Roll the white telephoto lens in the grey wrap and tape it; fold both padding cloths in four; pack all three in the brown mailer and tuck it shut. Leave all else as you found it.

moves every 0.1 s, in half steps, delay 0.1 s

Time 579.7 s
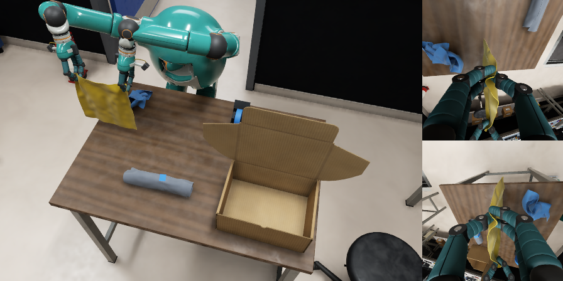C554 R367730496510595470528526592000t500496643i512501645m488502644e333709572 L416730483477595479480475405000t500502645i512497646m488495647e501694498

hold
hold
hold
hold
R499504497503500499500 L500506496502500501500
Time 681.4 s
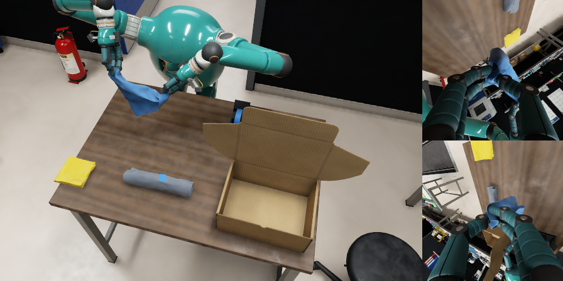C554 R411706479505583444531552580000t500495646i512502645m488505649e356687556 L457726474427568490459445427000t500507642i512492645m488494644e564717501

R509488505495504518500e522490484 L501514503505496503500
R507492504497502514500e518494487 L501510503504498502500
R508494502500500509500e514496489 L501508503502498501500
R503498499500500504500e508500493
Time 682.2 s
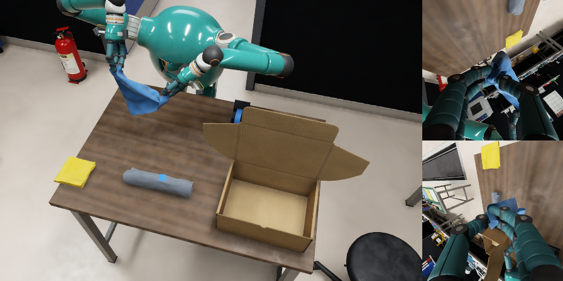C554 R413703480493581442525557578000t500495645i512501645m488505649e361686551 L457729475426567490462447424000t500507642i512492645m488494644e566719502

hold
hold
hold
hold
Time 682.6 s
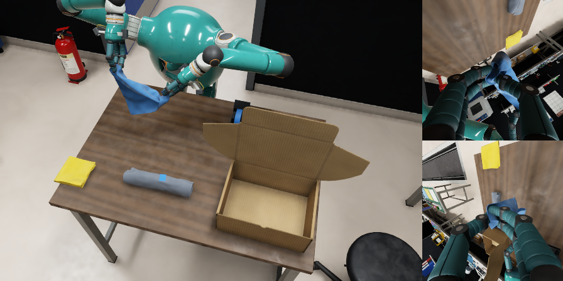C554 R413703480493581442525557578000t500495645i512501645m488505649e361686551 L457729475426567490462447424000t500507642i512492645m488494644e566718502

hold
Lt500484491i500514493m500512494
Lt500496497i500503497m500501498
Lt500512502i500489501m500487502
Lt500519503i500483502m500482503
Lt500521504i500482502m500480503
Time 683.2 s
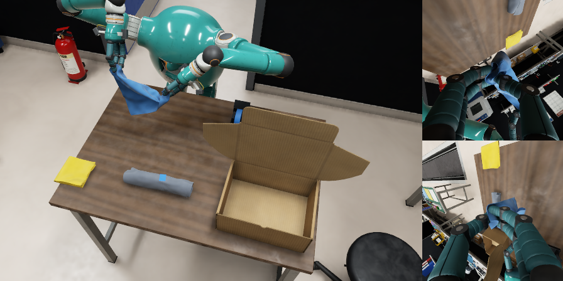C554 R413703480493581442525557578000t500495645i512501645m488505649e361686552 L457729475426567490462447424000t500508642i512491645m488492644e566718502

Lt500512502i500489501m500489501
Lt500504500i500496500m500496500
hold
Lt500499500i500501500
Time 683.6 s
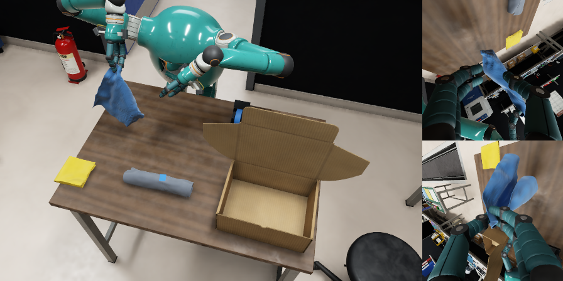C554 R413703480493581442525557578000t500495645i512501645m488505649e361686552 L457729475426567490462447424035t500527646i512475647m488475646e566718502

hold
hold
hold
hold
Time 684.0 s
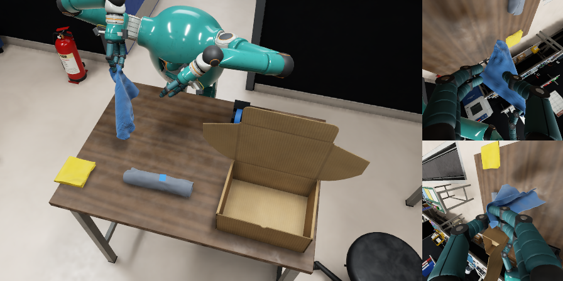C554 R413703480493581442525557578000t500495645i512501645m488505649e361686552 L457729475426567490462447424033t500526645i512475646m488475646e566718502

hold
L502504501504498502500
L504508502505496503500
L507512504509494505500
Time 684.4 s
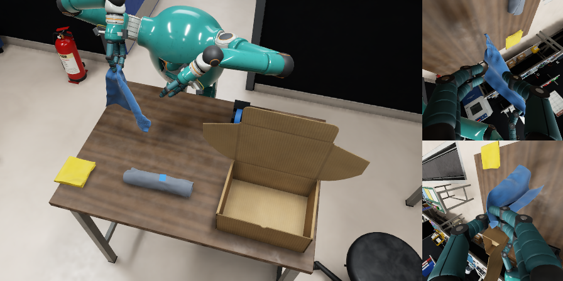C554 R413703480493581442525557578000t500495645i512501645m488505649e361686552 L457729475426567491463448423033t500526646i512476646m488475646e566719502

L509516505512492508500
L511520505513490509500
L512524508517490511500
L509528509520488513500
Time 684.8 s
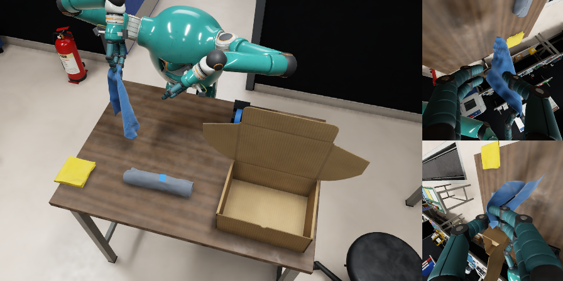C554 R413703480493581442525557578000t500495645i512501645m488505649e361686552 L458732476423564491469451418033t500526646i512476646m488475646e570720505

L507532508522486514500
L504534509523486516500
L502534510525486517500
L500534509525488517500
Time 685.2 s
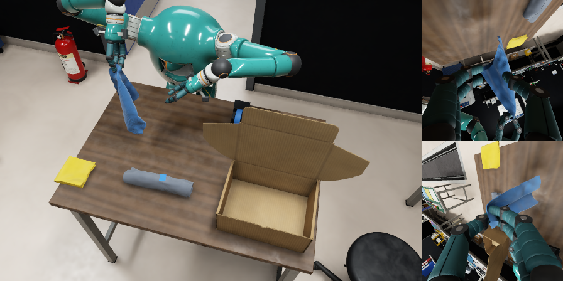C554 R413703480493581442525557578000t500495645i512501645m488505649e361686552 L460739478417556493483464408033t500526646i512476646m488475646e576723510

L498534508525488517500
L495534509523490516500
L493534510523490516500
L491532509522490514500
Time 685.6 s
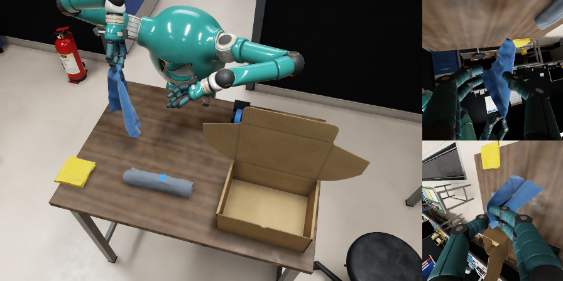C554 R413703480493581442525557578000t500495645i512501645m488505649e361686552 L460745479412547494494478403033t500526646i512476646m488475646e580726513

L490526506520490513500
L491522504517492511500
L491520504513494509500
L493514505508496506500
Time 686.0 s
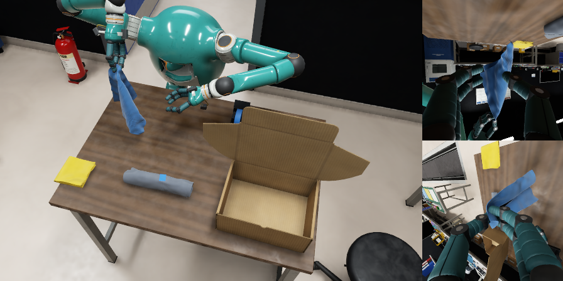C554 R413703480493581442525557578000t500495645i512501645m488505649e361686552 L457752481407538495504495400033t500526646i512476646m488475646e580729513

L494510504506498505500
hold
hold
hold
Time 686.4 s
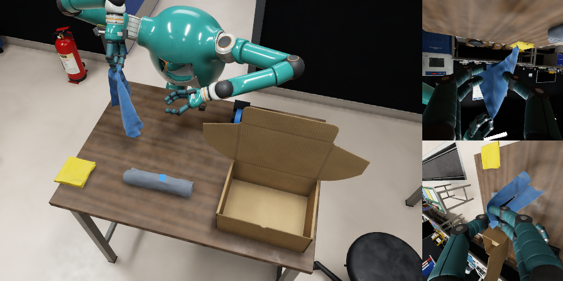C554 R413703480493581442525557578000t500495645i512501645m488505649e361686552 L456754482406534495506500400033t500526646i512476646m488475646e580730513

hold
hold
hold
hold
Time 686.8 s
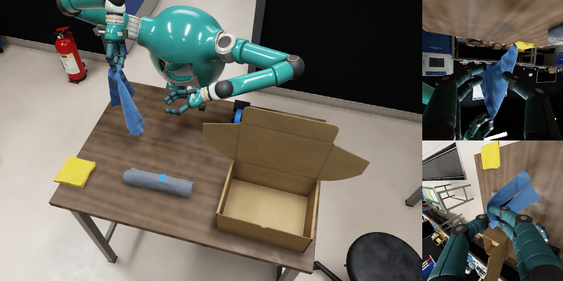C554 R413703480493581442525557578000t500495645i512501645m488505649e361686551 L456754482406534495506500400033t500526646i512476646m488475646e580730513

hold
hold
hold
hold
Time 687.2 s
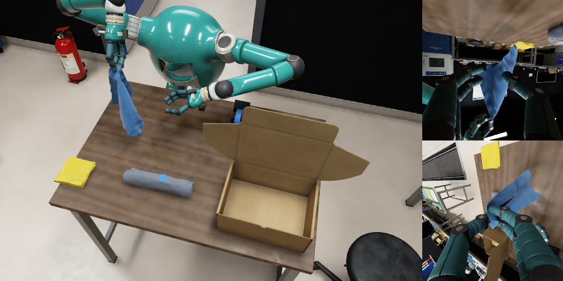C554 R413703480493581442525557578000t500495645i512501645m488505649e361686551 L456754482406534495506500400033t500526646i512476646m488475646e580730513

hold
hold
hold
hold
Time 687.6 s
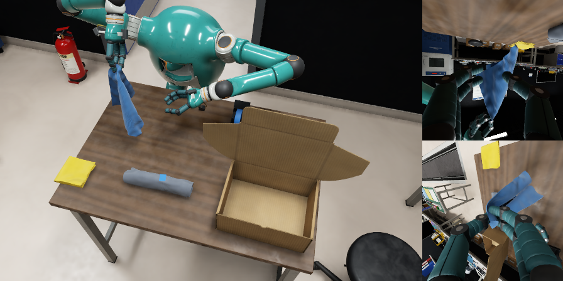C554 R413703480493581442525557578000t500495645i512501645m488505649e361686552 L456754482406534495506500400033t500526646i512476646m488475646e580730513

hold
hold
hold
hold
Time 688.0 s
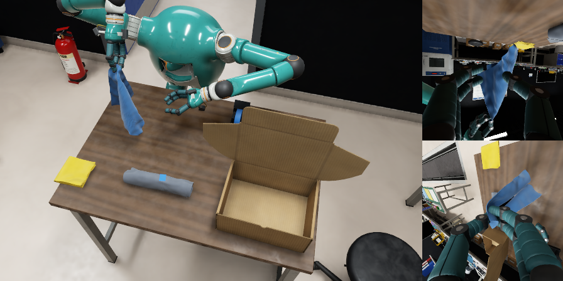C554 R413703480493581442525557578000t500495645i512501645m488505649e361686552 L456754482406534495506500400033t500526646i512476646m488475646e580730513

hold
hold
hold
hold
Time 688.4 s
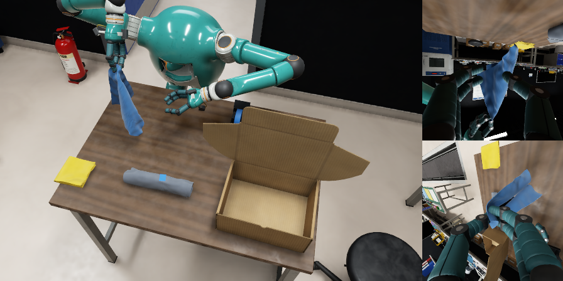C554 R413703480493581442525557578000t500495645i512501645m488505649e361686552 L456754482406534495506500400033t500526646i512476646m488475646e580730513

hold
hold
hold
R500500500500502500500 L497498501502498501500
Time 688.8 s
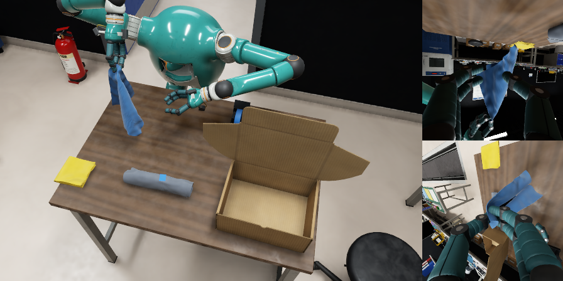C554 R413703480493581442525557578000t500495645i512501645m488505649e361686552 L456754482406534495506500400033t500526646i512476646m488475646e580730513

R501500498500506500500e504504488 L495496502
R500500496500508500500e506506485 L493492501503498499500
R498502495500510500500e507506486 L489488499503496499500
R498500495500512500500 L486486502504494500500
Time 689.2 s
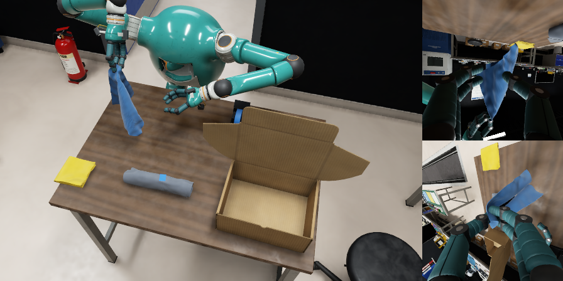C554 R413703479491581443528557577000t500495645i512501645m488505649e362686550 L455753482406534494507501400033t500526646i512476646m488475646e580729512

R498500495500514500500 L483482502504494500500
R499500493500516500500 L481480502507494499500
R498500490500520500500 L479478501507494499500
R498500490499520502500 L478478500507492499500
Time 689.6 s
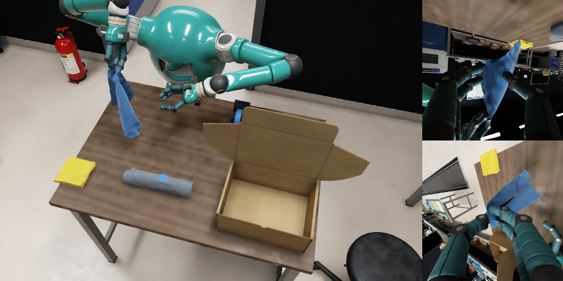C554 R413703478484582444537557573000t500495645i512501645m488505649e365686548 L451749482407535491512506401033t500526646i512476646m488475646e577727510

R498498490499520502500 L477478502507492499500
R498500490500520500500 L476476503507492499500e479470489
R498500490500520500500 L477478502507492499500e480472490
R498500490500520500500t500526484 L477476502507492499500
